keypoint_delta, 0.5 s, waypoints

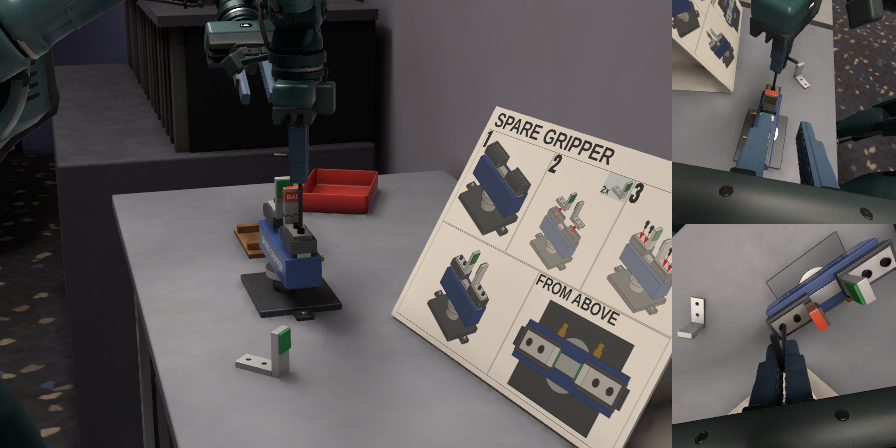R -45 349 1257, 1 100 0, 9 0 100, 5. L -106 277 1406, 23 58 -78, -96 0 -27, 26. Base. Camera 541, 0 31 95, 100 0 0

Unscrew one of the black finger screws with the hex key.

R500500498520500515480500485 L500500500 B500500500
